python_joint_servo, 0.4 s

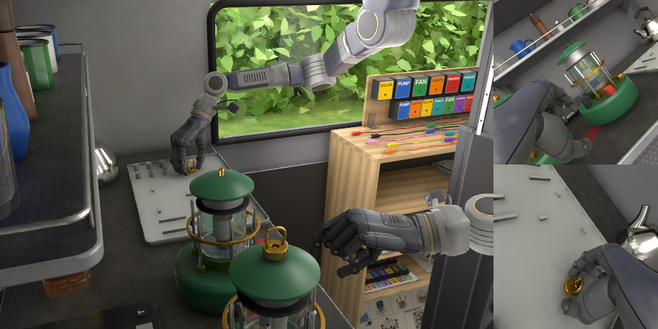R joints 91 59 -85 71 85 -56 -45, 449 -508 19, 0 0 -100, 96 28 0, 35, tips 15 22 124, 24 72 125, 6 72 125, -10 40 66, -21 39 60. L joints 85 49 -127 111 -41 -10 81, 459 87 88, 52 -37 -77, -63 44 -64, 29, tips 15 -16 124, 15 -77 125, 6 -44 74, -10 -40 66, -21 -39 59. Torso joints 643. Base. Camera 858 524 503, -45 -80 -40, -87 50 0
right.servo_j([1.588, 1.030, -1.486, 1.231, 1.477, -0.972, -0.793])
right.gripper.move(0.035)
right.move_thumb(0.015, 0.022, 0.124)
right.move_index(0.024, 0.072, 0.125)
right.move_middle(0.006, 0.072, 0.125)
right.move_ring(-0.010, 0.040, 0.066)
right.move_little(-0.021, 0.039, 0.060)
left.servo_j([1.484, 0.862, -2.210, 1.929, -0.711, -0.169, 1.417])
left.gripper.move(0.029)
left.move_thumb(0.015, -0.016, 0.124)
left.move_index(0.015, -0.077, 0.125)
left.move_middle(0.006, -0.044, 0.074)
left.move_ring(-0.010, -0.040, 0.066)
left.move_little(-0.021, -0.039, 0.059)
torso.move(0.643)
base.move(0.000, 0.000, 0.000)

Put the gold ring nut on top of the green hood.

right.gripper.move(0.020)
right.move_thumb(0.015, 0.030, 0.124)
right.move_index(0.024, 0.063, 0.125)
right.move_middle(0.006, 0.063, 0.125)
right.move_ring(-0.010, 0.040, 0.067)
right.move_little(-0.021, 0.039, 0.059)
left.move_thumb(0.015, -0.017, 0.124)
left.move_little(-0.021, -0.039, 0.060)
